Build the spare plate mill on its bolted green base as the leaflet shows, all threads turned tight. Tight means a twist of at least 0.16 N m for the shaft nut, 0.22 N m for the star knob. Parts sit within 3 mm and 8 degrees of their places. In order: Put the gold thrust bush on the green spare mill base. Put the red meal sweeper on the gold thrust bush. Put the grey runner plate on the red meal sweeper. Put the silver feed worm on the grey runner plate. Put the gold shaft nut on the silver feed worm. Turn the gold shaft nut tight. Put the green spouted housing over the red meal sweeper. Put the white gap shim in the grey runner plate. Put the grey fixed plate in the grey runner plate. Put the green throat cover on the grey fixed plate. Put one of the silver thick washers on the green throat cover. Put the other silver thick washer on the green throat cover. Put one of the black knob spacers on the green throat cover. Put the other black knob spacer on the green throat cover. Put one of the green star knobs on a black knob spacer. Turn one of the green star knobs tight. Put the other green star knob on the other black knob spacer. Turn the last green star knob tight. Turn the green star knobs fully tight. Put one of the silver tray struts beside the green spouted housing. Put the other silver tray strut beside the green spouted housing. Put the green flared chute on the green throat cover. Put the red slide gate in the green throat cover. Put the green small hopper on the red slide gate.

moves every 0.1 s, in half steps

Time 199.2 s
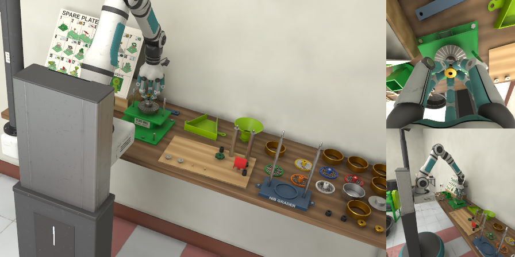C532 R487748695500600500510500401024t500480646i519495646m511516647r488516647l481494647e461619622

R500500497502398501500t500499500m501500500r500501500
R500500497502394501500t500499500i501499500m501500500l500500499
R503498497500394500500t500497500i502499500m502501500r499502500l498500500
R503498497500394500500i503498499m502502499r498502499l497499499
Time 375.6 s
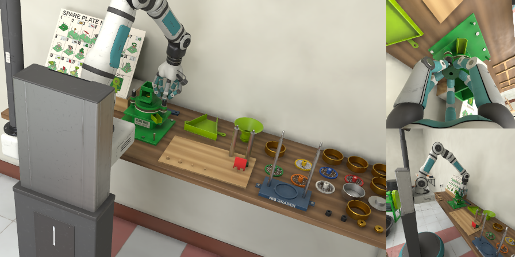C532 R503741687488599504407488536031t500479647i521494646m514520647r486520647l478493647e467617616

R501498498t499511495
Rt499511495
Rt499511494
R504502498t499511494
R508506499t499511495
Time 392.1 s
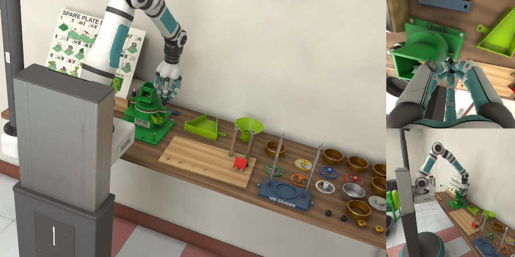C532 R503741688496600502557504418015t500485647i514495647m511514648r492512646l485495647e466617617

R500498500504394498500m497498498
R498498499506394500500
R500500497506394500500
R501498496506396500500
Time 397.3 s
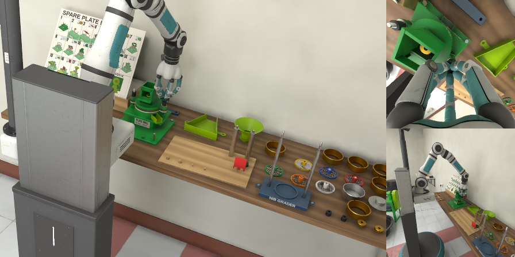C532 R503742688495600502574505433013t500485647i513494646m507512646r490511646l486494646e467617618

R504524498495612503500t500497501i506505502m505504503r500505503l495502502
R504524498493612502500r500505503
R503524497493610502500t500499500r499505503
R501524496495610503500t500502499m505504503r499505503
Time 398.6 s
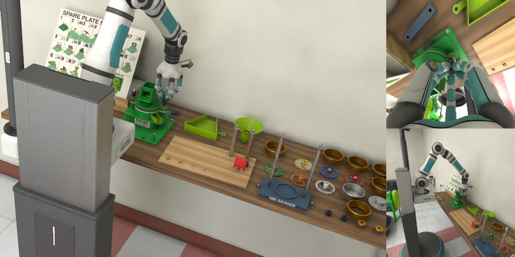C532 R503741689495600502469500405018t500485647i517498648m511513648r490515648l483494648e466617617

R501502496500490500500i502498501m501502501
R501502496503450500500
R500502497504414498500i501497501m501502501
R501502498505398497500i500497500m501500500
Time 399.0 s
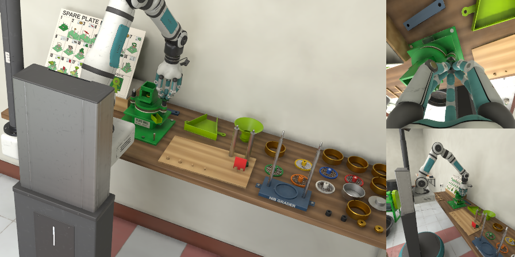C532 R503741688495600502502502400016t500485647i518497648m510515648r491513647l486495646e466617617

R501502498507394498500i499497500
R501500498506394500500m501499500
R501500498506394500500i498500499
R501500498507394498500i498501499m501498500
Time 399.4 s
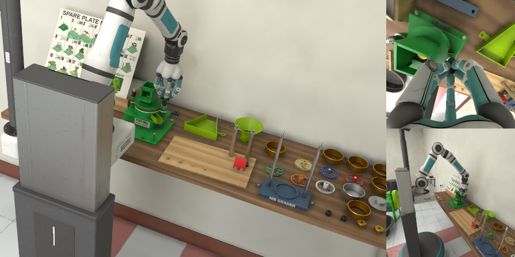C532 R504741688495600502571505430016t500485647i517494648m510514648r491513647l486495646e466617617

R500500497507394498500i498501499
R500500497505396497500m501499499
R500500497504396498500m500499499
R500500497504394498500
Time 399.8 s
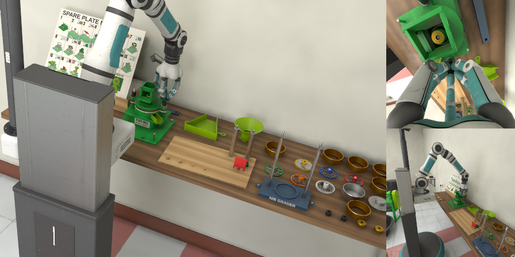C532 R503742688495600502600505499015t500485647i515495647m510512647r491512647l486495646e466617617

R501498498507394498500m499500500
R500498497507394498500
R500498497506394500500
R501498498504394498500
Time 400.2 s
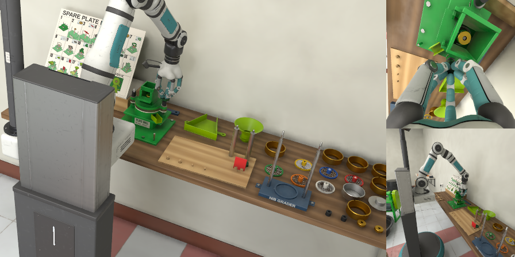C532 R503741688495600502571502570014t500485647i515495647m509512647r491512647l486495646e466617617

R501498498505394497500
R500500497507394498500
R500500497507396498500
R501498498505396497500
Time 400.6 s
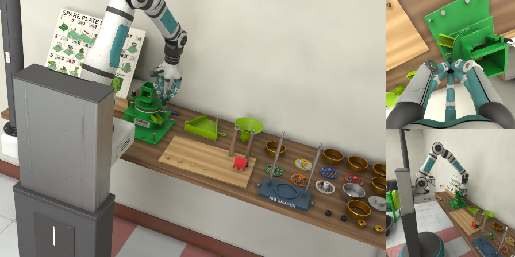C532 R503742688495600503502498600014t500485647i515495647m509512647r491512647l486495646e466617617

R501498498505394497500
R500498497504394498500
R500498497504394498500
R501498498507394498500
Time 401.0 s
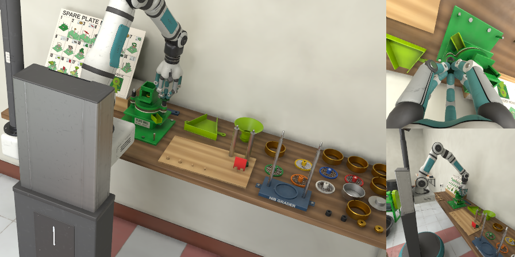C532 R503741688495600502431495573014t500485647i515495647m509512647r491512647l486495646e466617617

R500500497507394498500
R500498497505396497500
R500498497505396497500
R501498498504394498500
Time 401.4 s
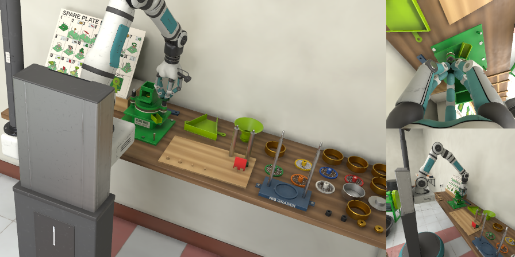C532 R503741688495600502400495504014t500485647i515495647m509512647r491512647l486495646e466617617

R501498498506394500500
R500498497507394498500
R500504497505410497500
R500514497503450500500
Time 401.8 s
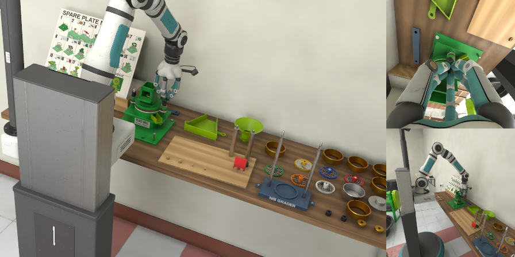C532 R503742688495600502423498436014t500485647i515495647m509512647r491512647l486495646e466617617

R501520498500490500500
R498522499499514502500
R498524499499536502500
R497524497496572505500t500498501
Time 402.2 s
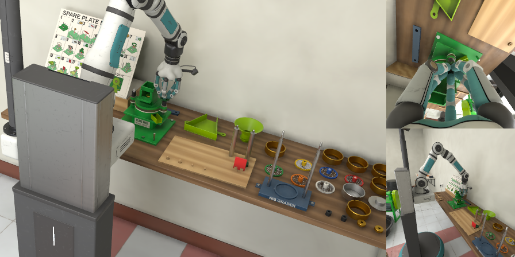C532 R504742688496600502420498440013t500487646i514496646m509512646r492512647l486495646e467617617

R497524497495600503500t500497501
R497524497493610505500
R497524497495610506500t500496502i501498502
R498524499495612506500
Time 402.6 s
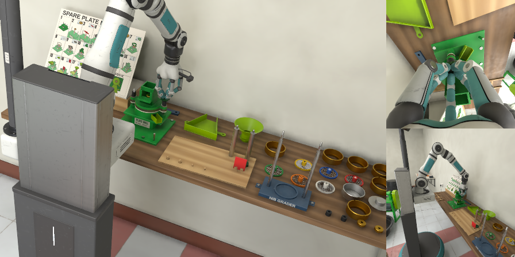C532 R504742688496600503401495509012t500487645i513496646m510511646r492512646l486496646e467617617

R497524497493612505500i502498502m499501501l499499501
R497524497493612505500t500495503m499501501r498500500
R498524499493612505500i502499502m499501501
R498524499495612506500m499502501l499498502
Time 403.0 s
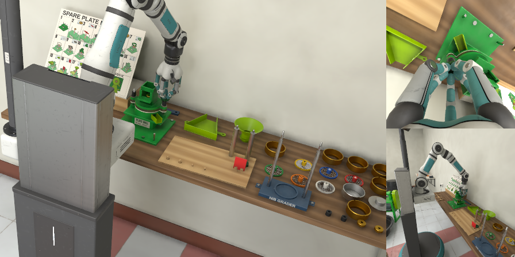C532 R504742688496600502438496578012t500487645i513495646m509511646r492512646l487497646e467617617

R497524500496612505500i502499502r498500501l498497502
R497524500495612503500t500494503i503500502
R496524499493610505500t500494504m499503501
R498524499495610506500i503501502l497497502
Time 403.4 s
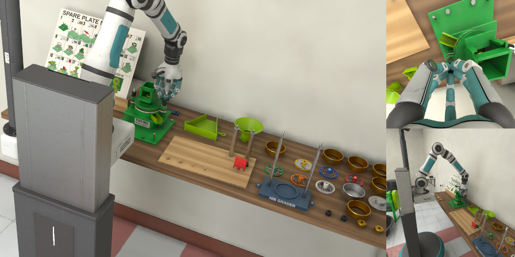C532 R504742688496600502512499599012t500486646i513493647m508511646r491511646l487496646e467617618

R498524499496612505500i503502502l497497503
R497524500495612503500m500503501r498502502l496497503
R497524500495612503500
R499524502495612503500i504503501m501503501
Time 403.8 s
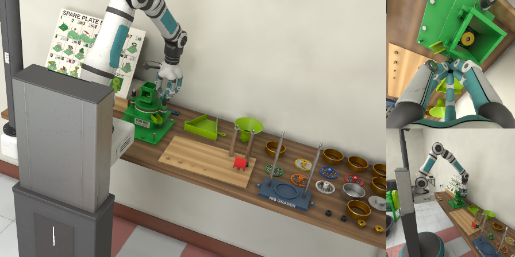C532 R504742688495600501579503561012t500485647i513494647m507511646r491510646l487495646e467617618

R499524502495612503500r499503502
R499524502496612502500t500495502r499504502l495498502
R500524500496612502500i504503501m502504502l495498503
R502524501495612503500m503504502r499505503
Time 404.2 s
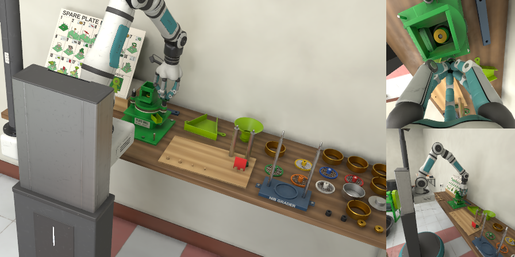C532 R503742688495600502599505485012t500485647i513494647m507511646r490510646l487494646e467617617

R502524501495612503500r500506503l495499503
R502524501495612503500i505504502
R502524501495612503500m504504503r500507503
R502524501495612503500t500496501l495499502
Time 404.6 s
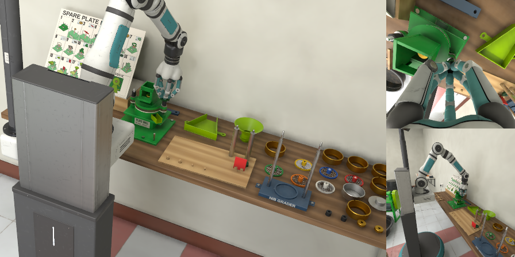C532 R503742688494600502558505419013t500484647i513495646m507512646r490510646l486495647e467617618

R503524500493610502500m505504503r501508503
R503524500493610502500i506503502m506504503l495499502
R503524497493610502500t500501500
R501524496495580503500t500504499i507503503l496496502
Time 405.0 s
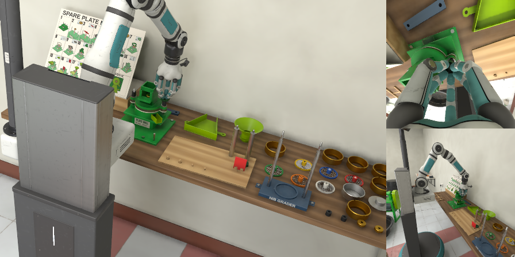C532 R503742689494600502484501401015t500481648i512495646m507511646r492512646l485499647e467618618

R501522496497538500500i508503503m506505504l496494502
R501512496
R501502496t500501499i509503503m507505503l497493501
R501498496m507505503
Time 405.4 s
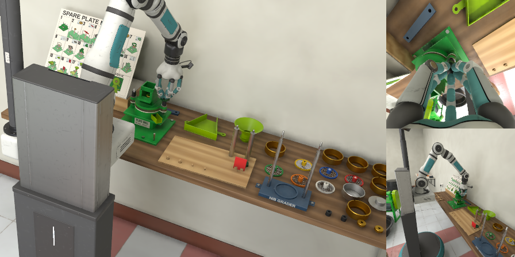C532 R503742689495600502468500405015t500485647i515498646m508512647r492514647l484494648e467617617

Ri507500503m506505503
Ri504499502r499502500l499499500
Ri497497500m502503502r499498499l500500501
Ri494497498m501502501r499497498l501501500
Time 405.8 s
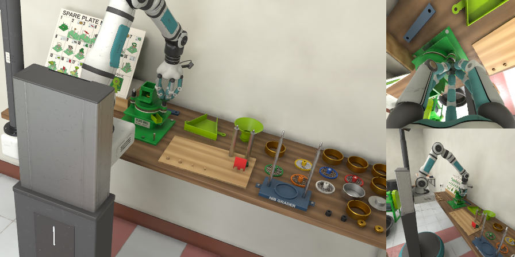C532 R504742689495600502468500405019t500485646i520497649m512514648r491517648l483492648e466617617

R500490497i494498498r500496498l501502500
R501472496m500502501l502503499
R513470485499496502500m498499499l502502499
R529482467496488502500m497497498r500499500l502502499
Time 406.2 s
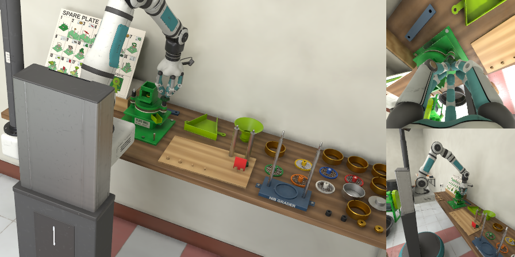C532 R504738687494600502469500405018t500485646i515495647m512516648r491513646l484494647e466616615

R547492448495478503500
R560494433493472502500m498498499
R568494424492468503500
R568496424492468503500
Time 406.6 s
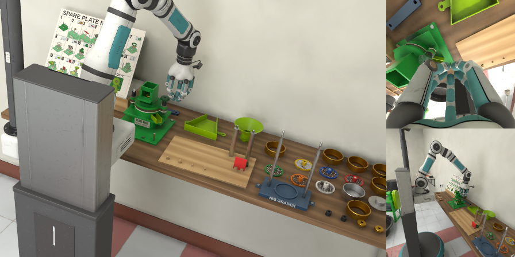C532 R516736674493600496488495401015t500485646i515495647m509513647r491513647l485495647e469616611

R556496438492474503500
R539496454495482503500
R522498474497490500500
R508500488498496499500
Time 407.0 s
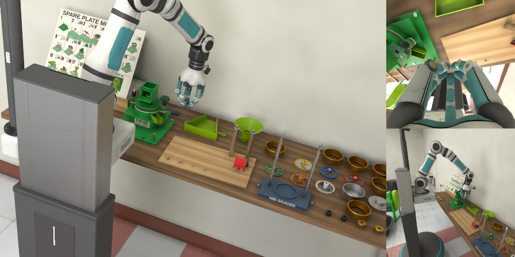C532 R525736664491599491502491400014t500485646i515495647m509512647r491513647l485496647e472616609

hold
hold
R498498499
Rt500494502i508497503m503505502r497504502l492497503
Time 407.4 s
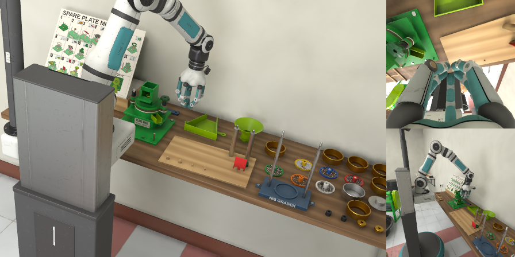C532 R525736664492599490503490400015t500485646i515495647m509512647r491513647l485495647e472616609

Rt500473508i526491507m516521507r485521507l474491507
Rt500448507i571477499m529539507r472539507l429477500
Rt500440500i583473486m536550500r464550500l417473486
Rt500451493i569478477m528539496r472539496l431478477
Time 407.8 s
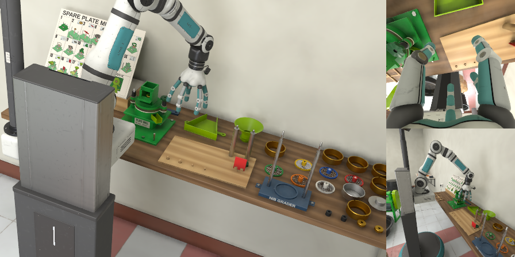C532 R525736664492599490503490400120t500429653i586472648m539554654r461554654l414472648e472616609

Ri538488479m519526492r481526492l464488480
Ri516495488m509513494r490513494l483495487
Rt500496498i508497493l491497493
hold
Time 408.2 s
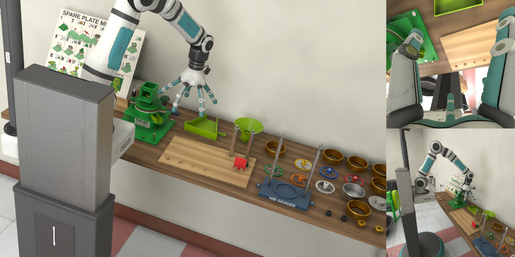C532 R525736664492599490503490400158t500410647i611464631m552572647r447572647l388464630e472616609

R501498496t500504500m500499500r501499500
R509498487499494502500t500508500m497496500r503496500
R521498476497488503500t500511500m495493500r505493500
R526496470497486503500t500510500m494492500r506492500
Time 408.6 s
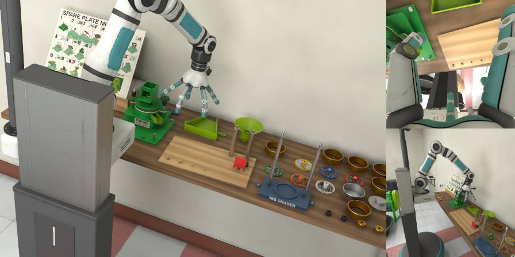C532 R528736661491599489509489401147t500420647i613463629m548567647r451567647l389464631e473616609

R529496467497486503500t500508500m494492500r506492500
R527496465497486503500t500506500m494492500r506492500
R529498467496486502500t500504500m494491500r507491500
R527496468496484502500t500505500m494491500r507491500
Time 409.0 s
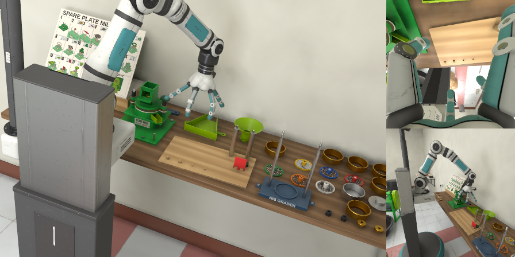C532 R534735654490598485519487403125t500428647i613463629m541557647r459556647l389464631e476617608

R529496467496484505500t500506500m494491500r507491500
R529496467496486505500t500507500m493491500r506491500
R529498467497486503500t500507500m493491500r506491500
R527496468497486503500t500508500m493491500r507491500
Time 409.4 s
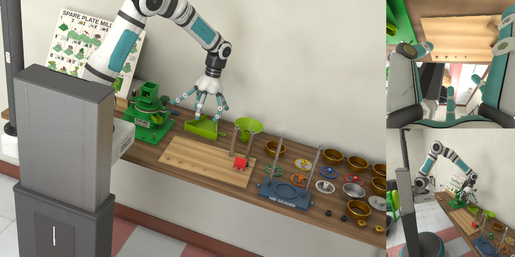C532 R540735647489598482530486406103t500436647i613463629m533546647r466546647l389464631e479617607

R526496467495486503500t500508500m493491500r507491500
R526496467495484503500t500508500m493490500r507490500
R529498467497484503500t500508500m493490500r507490500
R529496467497486503500t500509500m493490500r507490500
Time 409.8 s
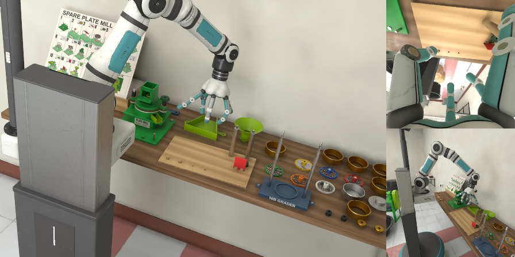C532 R546734640489597478541485410077t500446647i613463629m525535647r475535647l389464631e482618606

R527496468496486505500t500510500m493490500r507490500
R526496467496486505500t500511500m494491500r504494500
R526496467496486505500t500511499m496495499r503495499
R527496468496486505500t500511499m497497499r503496499
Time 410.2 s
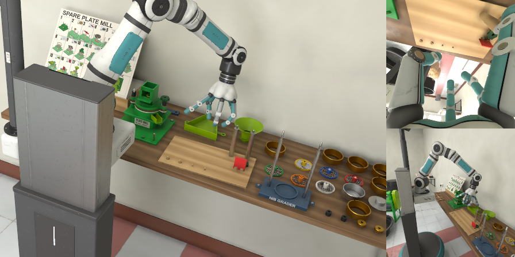C532 R552734634487596474551484415055t500459647i613463629m519526647r480527647l389464631e485620605

R527498468498484506500t500511500r502497500
R529498467499484504500t500502499m498498499r501498499
R526496467497486503500t500507497i497501503m495493497r505493497l501500500
R526496467496486505500t500502500i501500500m500499500r501500500l499499499
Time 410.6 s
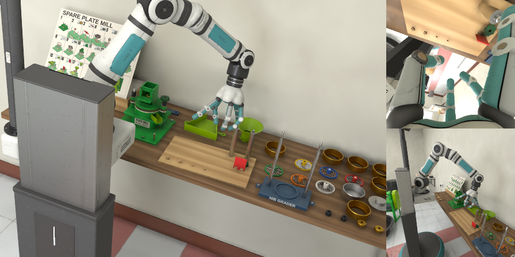C532 R558733627487595471560485422042t500468645i612464630m516522645r484522645l390464632e488621604

R527496468496486505500t500502500i500501500m500499500r501500500
R527500468498486506500t500507497i498501502m497496498r503496498l499500499
R525506468498486506500t500500501i500500499m502502501r499502501l498500498
R522516471496488505500t500501500i502499498m500499500r500499500
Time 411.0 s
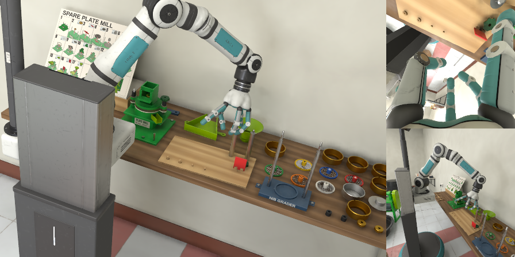C532 R564734620486594468569486429039t500471645i609465633m516522645r484522645l389464631e492624603

R519524474497490503500t500506498i501499499m497496498r503495498l502501502
R516532482497492503500t500499501i504499496m502503501r498502501l499499499
R510536485499494502500
R508538488499494502500i503499497l498499498
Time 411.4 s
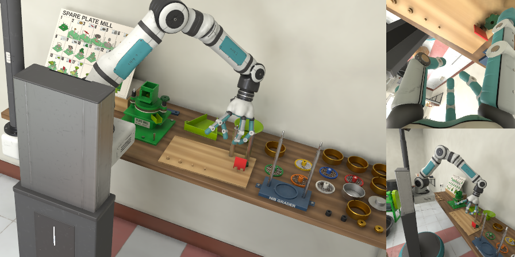C532 R567742616486593466573487433042t500470646i610465632m517523646r483523646l388463630e497627604

R508538488
R506540490499496502500
R506538490499496502500i504499496
R506538490499494502500
